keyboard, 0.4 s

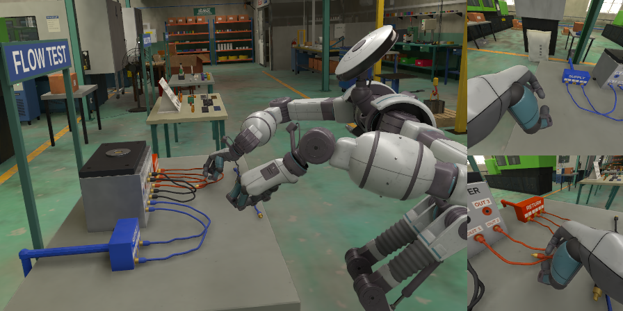R -143 623 1789, -50 84 -24, -44 0 90, 10, tips 24 36 133, 26 80 136, 9 55 93. L 17 445 1064, -26 82 50, 88 -1 47, 9, tips 24 -37 133, 26 -80 135, 8 -54 93. Base. Camera 667, -1 28 96, 100 5 0

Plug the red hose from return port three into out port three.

R> a10 f21 w14 q2
